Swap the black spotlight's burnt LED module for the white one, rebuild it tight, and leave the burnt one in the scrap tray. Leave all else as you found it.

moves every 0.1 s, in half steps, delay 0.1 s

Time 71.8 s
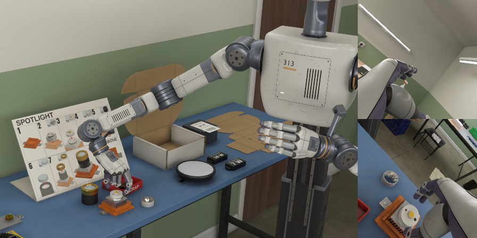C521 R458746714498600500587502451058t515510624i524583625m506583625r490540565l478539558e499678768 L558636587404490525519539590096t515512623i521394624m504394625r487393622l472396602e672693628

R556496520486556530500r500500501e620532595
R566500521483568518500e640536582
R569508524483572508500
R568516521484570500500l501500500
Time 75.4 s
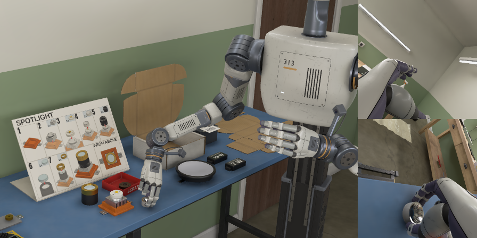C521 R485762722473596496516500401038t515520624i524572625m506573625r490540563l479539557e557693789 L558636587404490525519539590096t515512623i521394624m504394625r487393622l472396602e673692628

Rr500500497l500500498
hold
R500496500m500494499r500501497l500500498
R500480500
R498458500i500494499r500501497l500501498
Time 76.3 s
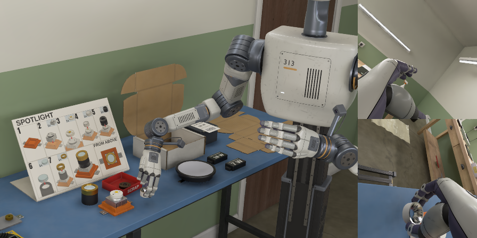C521 R483750721473596496516500401037t515520624i524571625m506572626r490541557l478540552e555691792 L558636587404490525519539590096t515512623i521394624m504394625r487393622l472396602e672693628

R410458476500496500500
R414478476500496500500r500501499l500501499
R426492480
R442502484500498500500
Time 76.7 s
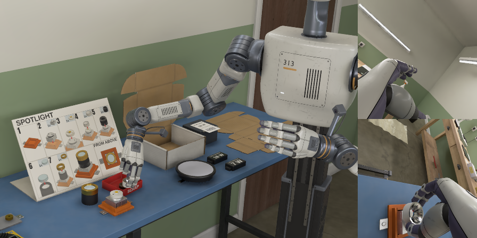C521 R467741717473596495519500402037t515520624i524571625m506572626r490542557l478542551e538690789 L558636587404490525519539590096t515512623i521394624m504394625r487393622l472396602e672693628

R463512491
R480520495
R494516497
R500508500
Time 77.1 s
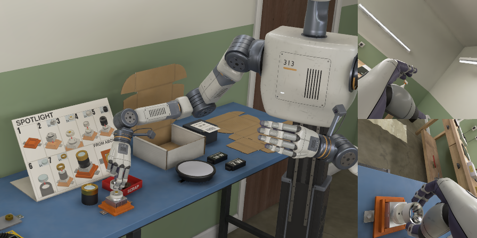C521 R458743714473596495520500402037t515520624i524571625m506572626r490543556l478542551e530690785 L558636587404490525519539590096t515512623i521394624m504394625r487393622l472396602e672693628

hold
hold
hold
R500500498
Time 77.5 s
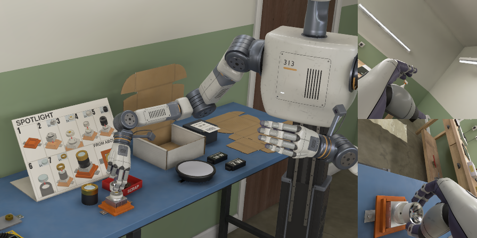C521 R458744714473596495520500402037t515520624i524571625m506572626r490543556l478542551e530691784 L558636587404490525519539590096t515512623i521394624m504394625r487393622l472396602e672693628

R502502498
R504504499
R504506499
R502508498
R500508500
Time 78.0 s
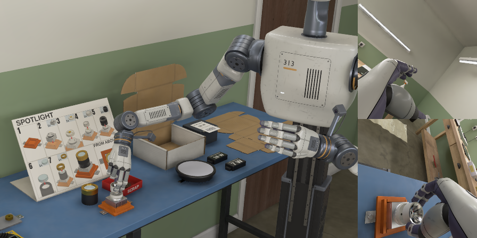C521 R458744714473596495520500402037t515520624i524571625m506572626r490543556l478542551e531691784 L558636587404490525519539590096t515512623i521394624m504394625r487393622l472396602e672693628

R500508500
R500508500
R500508500
R500508500
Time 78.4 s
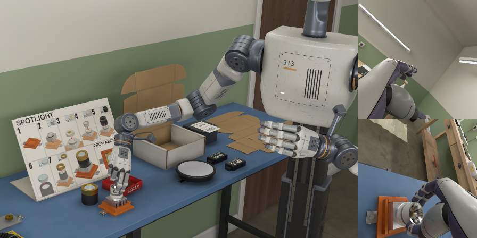C521 R458746714473596495520500402037t515520624i524571625m506572626r490543556l478542551e531691784 L558636587404490525519539590096t515512623i521394624m504394625r487393622l472396602e672693628

R500508500
R500508500
R500506500
hold
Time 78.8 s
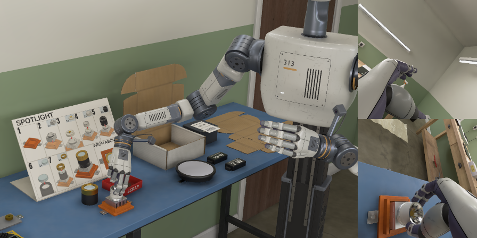C521 R458748714473596495520500402037t515519624i524571625m506572626r490543556l478542551e531692783 L558636587404490525519539590096t515512623i521394624m504394625r487393622l472396602e672693628

R500500500
hold
hold
Rt502511499m499494498
hold
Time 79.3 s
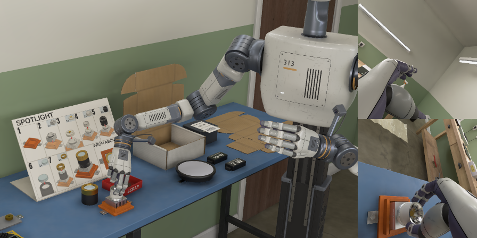C521 R458748714473596495520500402037t515519624i524571625m506572625r490543556l478542551e531692783 L558636587404490525519539590096t515512623i521394624m504394625r487393622l472396602e672693628

hold
Rt501508499i499496499m500496499
Rt500502500i500499500m500499500
Rt500499500i500501500m500501500
Rt500497500i500504500m500504500
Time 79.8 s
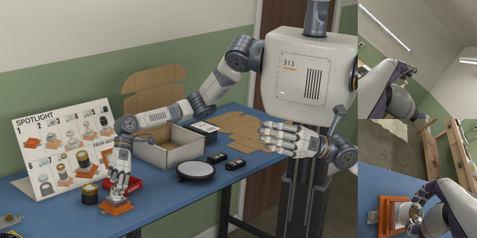C521 R458748714473596495520500402039t515518625i524572626m506572625r490543556l478542551e531692783 L558636587404490525519539590096t515512623i521394624m504394625r487393622l472396602e672693628

Rt500495500i500507500m500506500
R500500500498500500500t500490500i500511500m501511500r500498503l500499501
R500500500t500494500i500508500m501508500r500498506l500498503
Rr500499505l500498505
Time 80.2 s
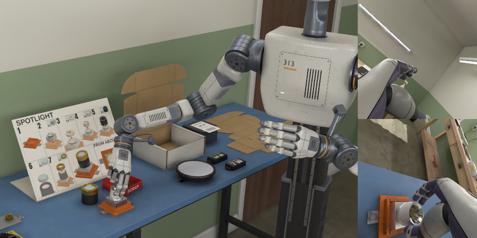C521 R458748714473596494520500402054t515511625i524581626m506581625r490541557l478542551e531692783 L558636587404490525519539590096t515512623i521394624m504394625r487393622l472396602e672693628

Rm500501500r500500503l501499503
Rt500501500r500500502l502498504
R500494500r500500502l501498503
R500472500
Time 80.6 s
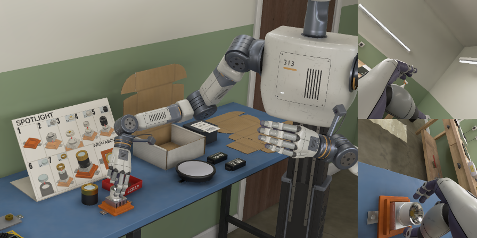C521 R458748714473596494520500402058t515510625i524583626m506583625r490541562l479539556e531692783 L558636587404490525519539590096t515512623i521394624m504394625r487393622l472396602e672693628

R492454503502498500500t500493500i500507500m500507500r500500502l500500502
R460456513506488501500t500491500i500508500m500508500r500500502
R428472522510476499500
R406494525511470493500r500500502l500501501
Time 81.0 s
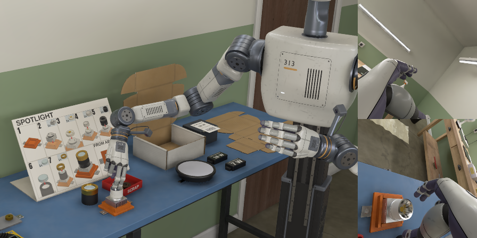C521 R454740716473596495525502403070t515504625i524589626m506590625r490541565l479538559e527689785 L559636587404490525519539590096t515512623i521394624m504394625r487393622l472396602e672693628

R404512525510472485500
R418518521507480477500
R437518516506486469500
R454522512506490469500
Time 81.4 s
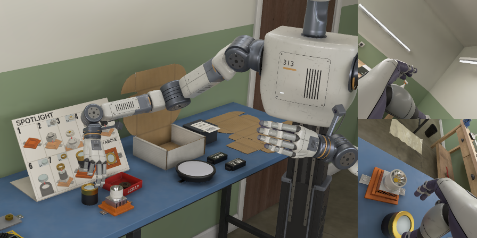C521 R438742720482598497540504409074t515502625i524591626m506591625r490541566l479539559e506681775 L558636587404490525519539590096t515512623i521394624m504394625r487393622l472396602e672693628

R464522511505494476500
R479518507504498486500
hold
hold
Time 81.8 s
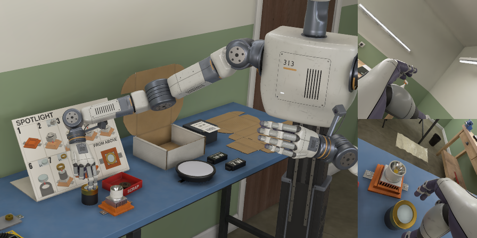C521 R431746722500600499545500411074t515502625i524591626m506591625r490541566l479539559e492675757 L558636587404490525519539590096t515512623i521394624m504394625r487393622l472396602e672693628

hold
hold
R506518503
R509534505
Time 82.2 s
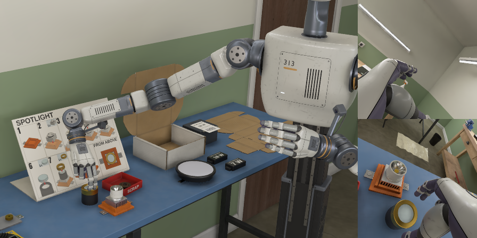C521 R431746722500600500545500411074t515502625i524591626m506591625r490541566l479539559e492675757 L558636587404490525519539590096t515512623i521394624m504394625r487393622l472396602e672693628

R511546508
R507544505
R506540503
R502530500
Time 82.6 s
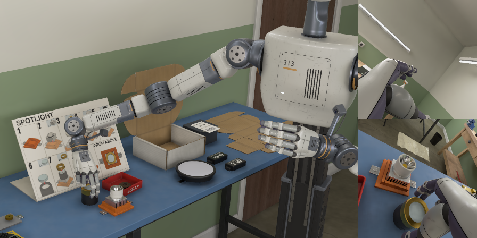C521 R433754724500600500545500411074t515502625i524591626m506591625r490541566l479539559e492677754 L558636587404490525519539590096t515512623i521394624m504394625r487393622l472396602e672693628

R500516498
hold
hold
Rt500504500i500496500m500495500
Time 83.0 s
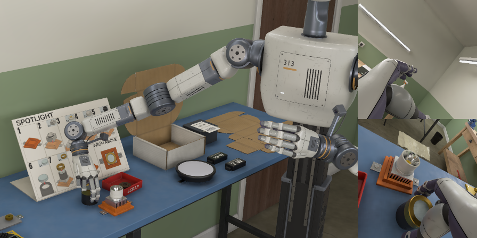C521 R433758723500600500545500411074t515502625i524591626m506591625r490541566l479539559e492677750 L558636587404490525519539590096t515512623i521394624m504394625r487393622l472396602e672693628

hold
Ri500496500m500495500
Rt500503500i500496500m500495500
Rt500504500i500495500m500495500
